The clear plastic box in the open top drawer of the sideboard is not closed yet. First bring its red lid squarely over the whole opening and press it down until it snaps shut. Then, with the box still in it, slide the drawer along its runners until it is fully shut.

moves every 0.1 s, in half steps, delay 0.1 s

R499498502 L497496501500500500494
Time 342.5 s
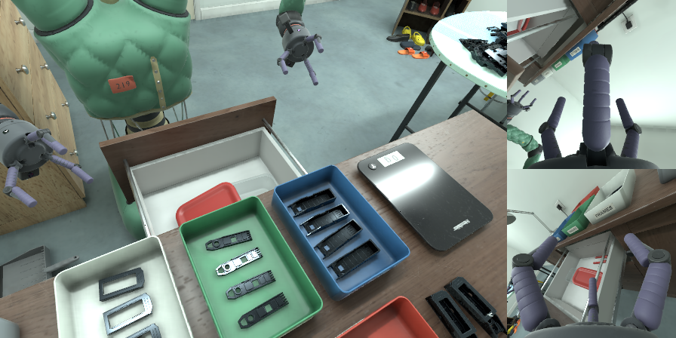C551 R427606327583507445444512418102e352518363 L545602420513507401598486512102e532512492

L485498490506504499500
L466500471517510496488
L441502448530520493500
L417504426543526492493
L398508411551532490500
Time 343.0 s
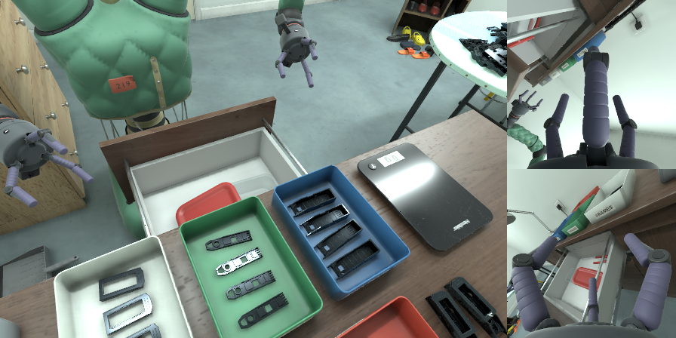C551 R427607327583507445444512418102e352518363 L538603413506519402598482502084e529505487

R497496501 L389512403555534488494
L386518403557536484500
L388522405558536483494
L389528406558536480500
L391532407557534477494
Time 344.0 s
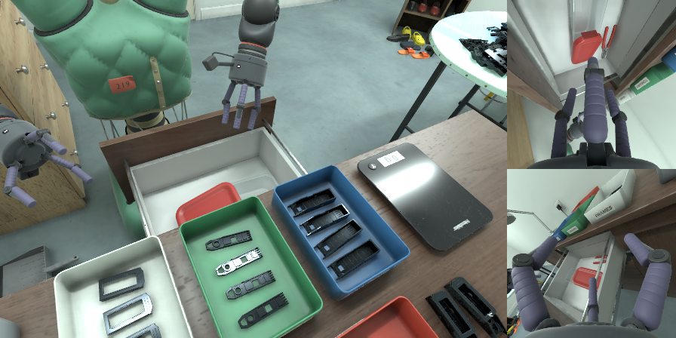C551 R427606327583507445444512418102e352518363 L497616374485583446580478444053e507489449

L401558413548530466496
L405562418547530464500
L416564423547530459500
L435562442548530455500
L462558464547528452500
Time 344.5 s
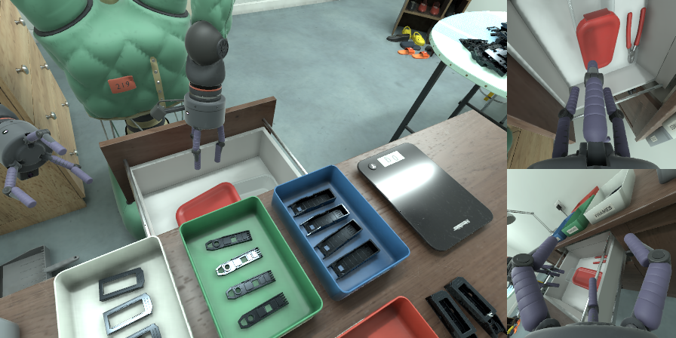C551 R427607327583507445444512418102e352518363 L481628359497597475564482425049e495495425

L484550485543526454500
L501544498540524457500
L510534504534522462500
L510528506529518466500
L511524505522514474500
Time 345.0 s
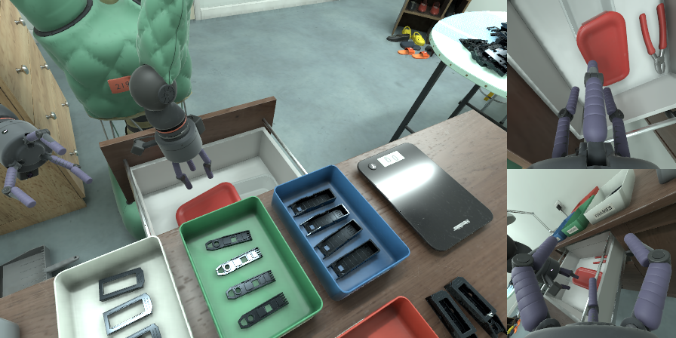C551 R427607327583507445444512418102e352518363 L478637356524597502545490411049e481507406

L508522505515510481500
L508518505
L507512504
hold
hold
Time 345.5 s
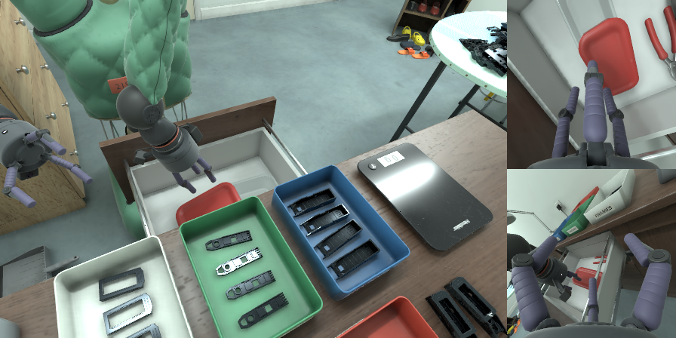C551 R427606327583507445444512418102e352518363 L480642356534594508540494408049e476514401

L501500503
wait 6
L501496503
L502494504
hold
hold
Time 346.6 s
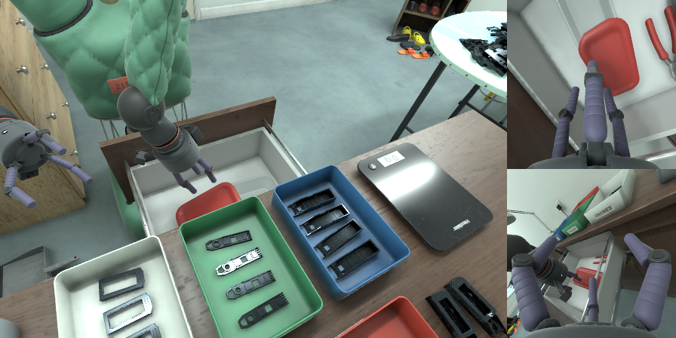C551 R427606327583507445444512418102e352518363 L480642356534594508539494408049e477514401

hold
L501500503
L508516503
L514534504502500501500
L520546506
L520546506
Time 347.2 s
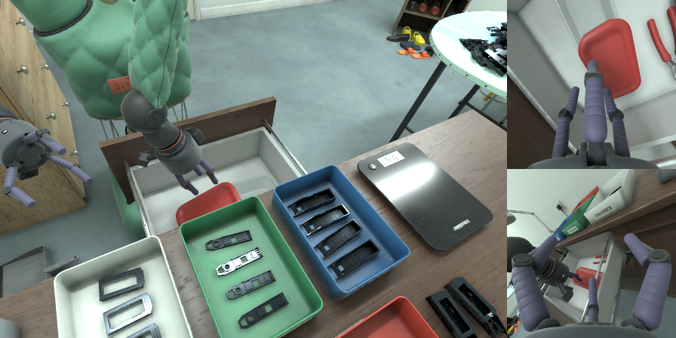C551 R427606327583507445444512418102e352518363 L481645357534594509540494408049e477516400

L518538505
L516532505
L511526505
L508522505
hold
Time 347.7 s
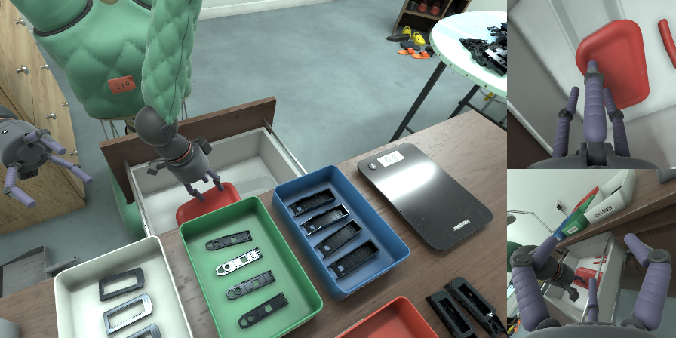C551 R427606327583507445444512418102e352518363 L484653357534594509540495408049e480523399

hold
L502500501
L502498501500500500466
hold
hold
hold
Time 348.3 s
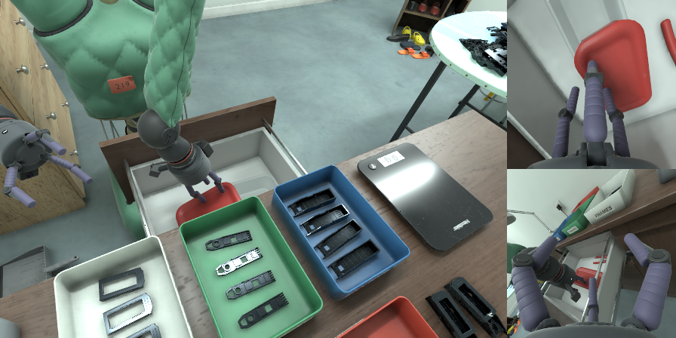C551 R427606327583507445444512418102e352518363 L485654357534594509540495408047e480524398

hold
hold
hold
L501498503500500500494
hold
hold
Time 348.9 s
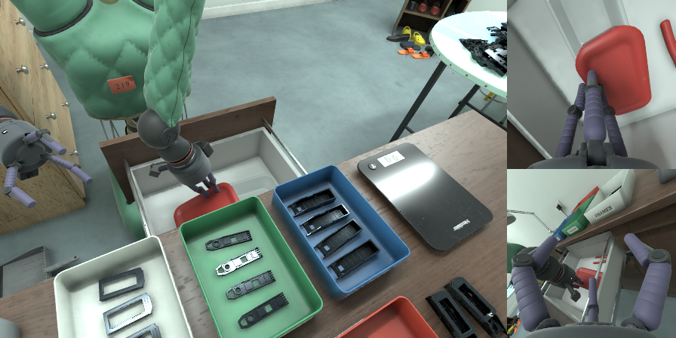C551 R427607327583507445444512418102e352518363 L485654357534594509540495408020e480524398

hold
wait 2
L502478504496500502500
L507456507495502504500
L522426514487502509500
L542412524482504513500
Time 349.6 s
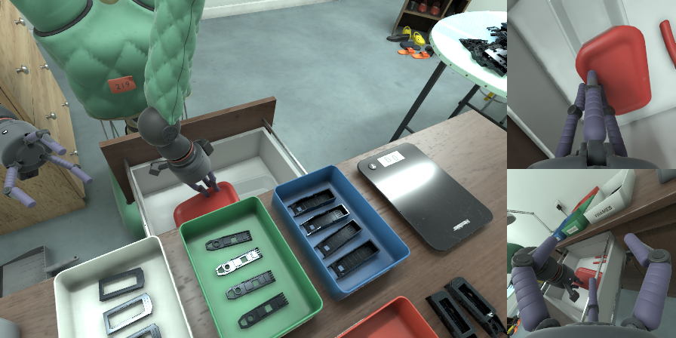C551 R427607327583507445444512418102e352518363 L485652358533594508539494408019e481522399

L566422538481506514500
L585444549480506516500
L594468558483506515500
L595482559484506514500
L583492553487506509500
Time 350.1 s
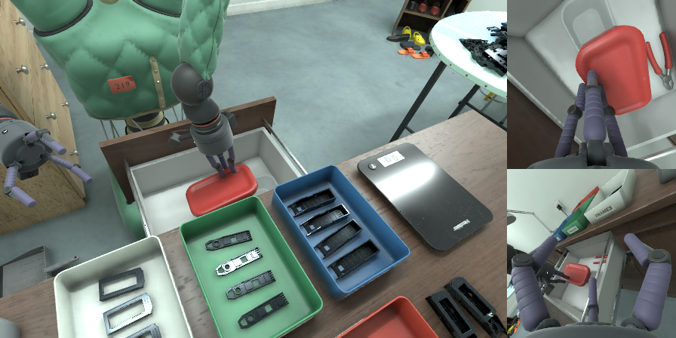C551 R427606327583507445444512418102e352518363 L497639364525597496537486408019e494507413

L568494541490504505500
L544498528493502503500
L525498516
hold
hold
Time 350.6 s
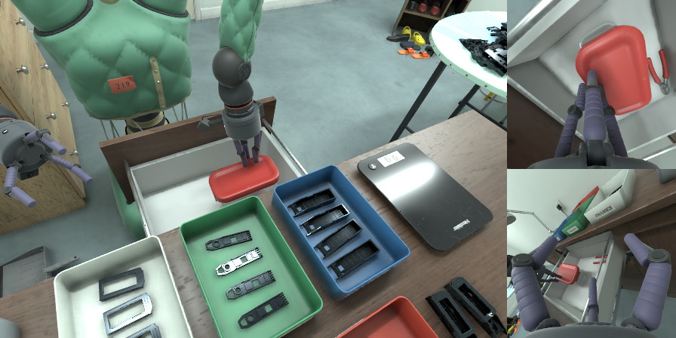C551 R427606327583507445444512418102e352518363 L510639372520597488535482408019e504504424

hold
hold
hold
L505516503501502503500
L511532505
L511542505502504504500
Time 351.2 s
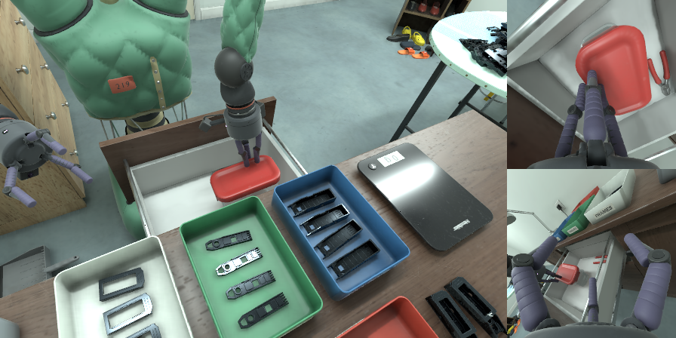C551 R427606327583507445444512418102e352518363 L510640372520597489535482408019e504504424

L510540504501502503500
L510532504
L513524506498500503500
L517518506496500507500
L521516504495500511500
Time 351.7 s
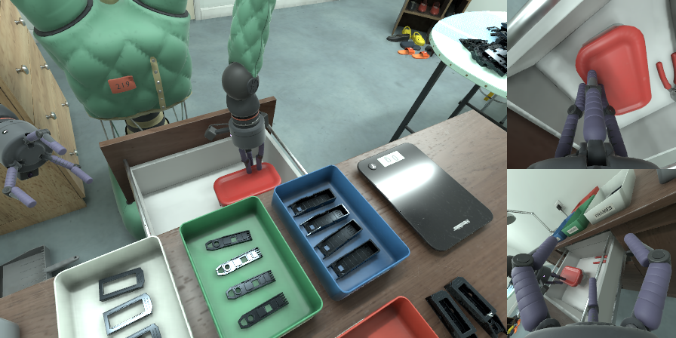C551 R427606327583507445444512418102e352518363 L513648373517598489535483408019e508511422

L519516503492500516500
L516518501492500521500
L513512494492500516500
L511508486497500512500
L510504485506500509500
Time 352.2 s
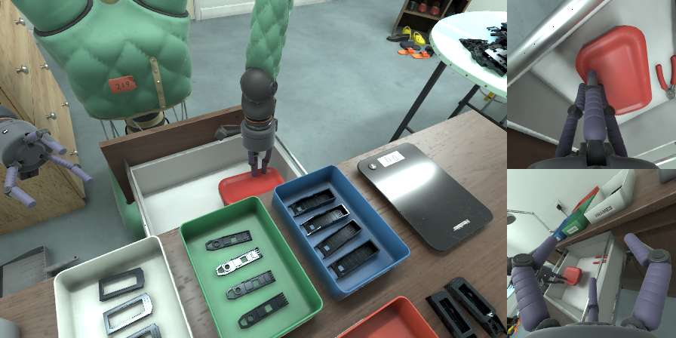C551 R427606327583507445444512418102e352518363 L516651373507599484536483408019e514513424

L506502487515500507500
L504500493519500507500
L500498496516500508511
L499496497
L498496499505500503500
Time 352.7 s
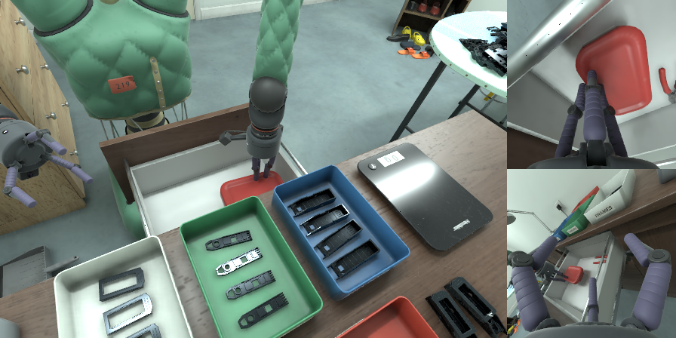C551 R427606327583507445444512418102e352518363 L517652370501600494537494407021e515516420

hold
hold
hold
L494490487502500501500
L489482469504500500500
L482482450507500500500
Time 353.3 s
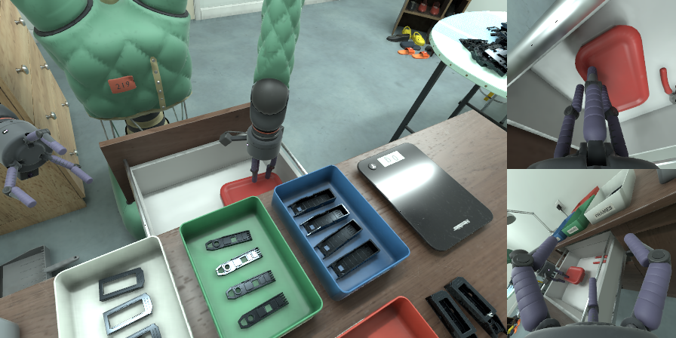C551 R427606327583507445444512418102e352518363 L517651370500600495537495407030e514516419

L478488441507500500500
L480500447506500502500
L484510459504500500500
L491518477
L495524490
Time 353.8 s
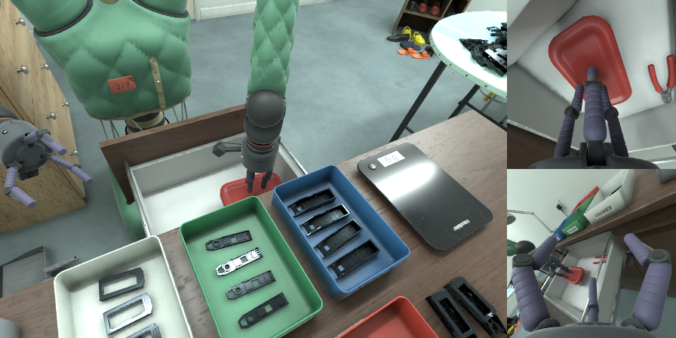C551 R427607327583507445444512418102e352518363 L513651359500600500537500407030e510520412

L498526499
L499526502
L501528503
L501534503
L500536504
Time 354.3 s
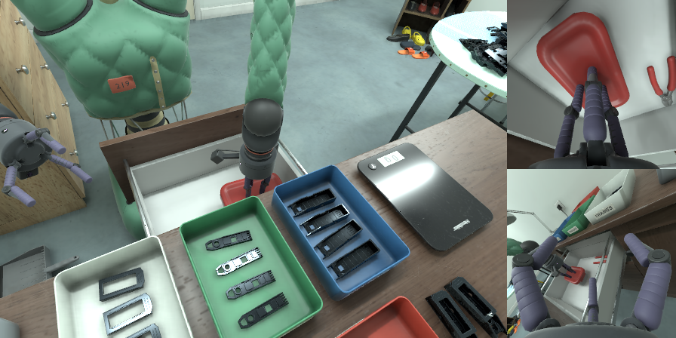C551 R427606327583507445444512418102e352518363 L513653358500600500537500407030e510523411

hold
hold
hold
R500502533498498503488 L497504508
R499504568496494507475 L497472508500500500503
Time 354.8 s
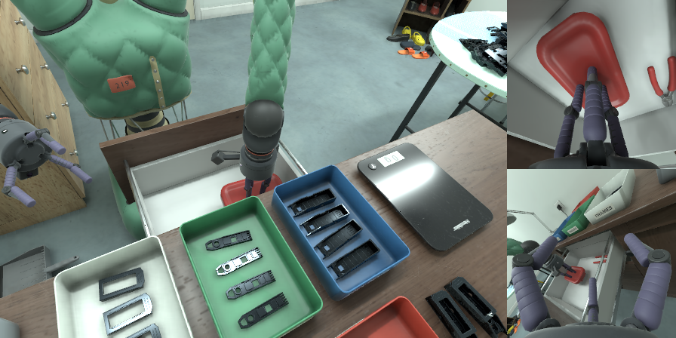C551 R427607327583507445444512418102e352518363 L513653358500600500537500407030e510523411

R497508605495492511500 L500432514494498498500
R493506626492490512463 L503390521486498496509
R490508638494490513500 L509360527477496492500
R492510642492490512466 L509356534470494491515
R494512639493490515500 L510358540467494488500
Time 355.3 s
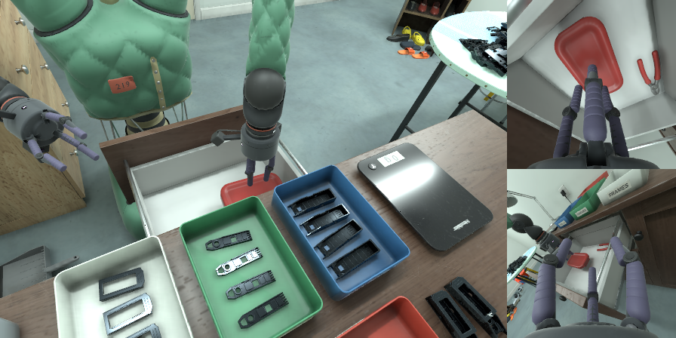C551 R425609347585511449448505415058e348519366 L514638361503600492538492408043e509510417

R499516639493488515486 L511360543464494489504
R507522637491484518500 L520368551462494490500
R519530631490482520479 L527382558458496492500
R529534611489482521500 L532412561460498496500
R535538591490484522500 L531442560465500499500
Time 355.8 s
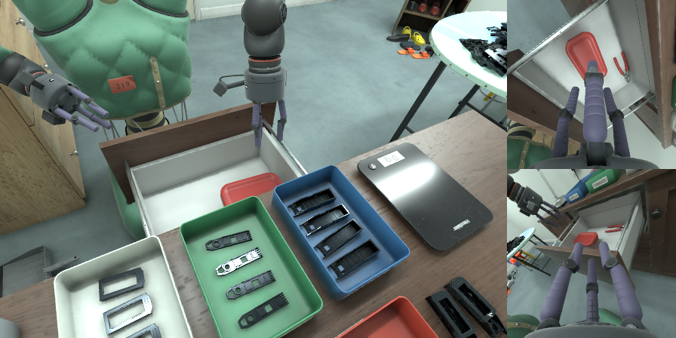C551 R427614376588519456457493410023e341527371 L518611371512593465540463416050e506484445

R536538573492484521500 L531466555469502499500
R540540564492484521488 L531478555471502501500
R545542560490484520500 L534482562470504502500
R549544557489482521500 L535482568471506505500
R558550554488482526489 L543482577467510510500
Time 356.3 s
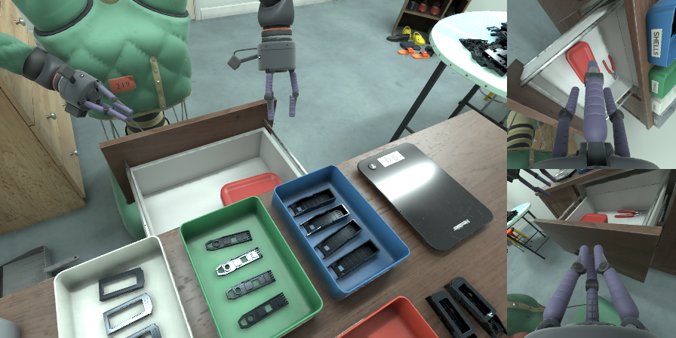C551 R435622389589528464468482407011e350535370 L525605382510584446539447425050e501485466

R572554551487480527500 L553478588464514515500
R582552536488482526500 L562476599464516520500
R582542512490486520500 L564474607467520526500
R572528491494490513500 L559474604473522530500
R557516482e594484498 L550478593480522532500
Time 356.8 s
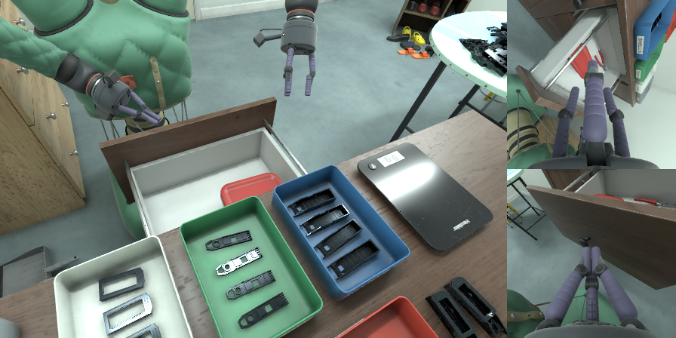C551 R448632395588539471482471406002e371536369 L535602399496571429539436434050e502487478

R539508484 L539482577487520527500
R520502491 L529486559490516522500
L519490541495510516500
L509492523
L502494511
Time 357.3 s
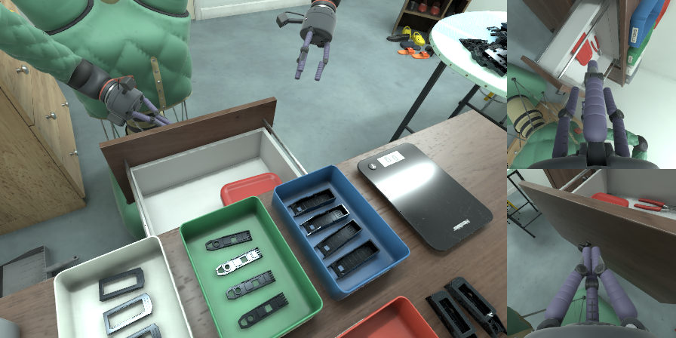C551 R455633392587540472484471406002e383534369 L542599412477562425542437435050e512490483

hold
hold
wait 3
R496496502 L495496497
hold
hold
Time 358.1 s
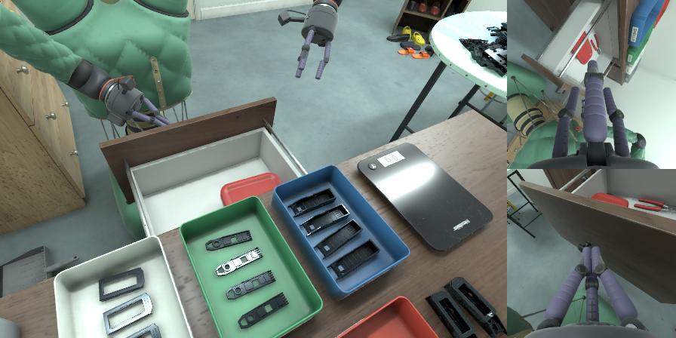C551 R455633392587540472484471406002e384534369 L543599413476562425542437435050e513490483

R497496501
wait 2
R506496483
R514496466
R523496449
R529498440
